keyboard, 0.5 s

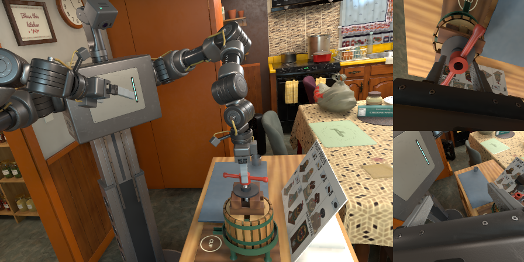R -263 148 760, 38 46 80, 91 -7 -40, 110. L 93 456 756, 0 100 0, 17 0 99, 48. Base. Camera 1546, -5 35 93, 99 14 0

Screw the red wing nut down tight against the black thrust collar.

L> a28 r12 s30 q9 x42
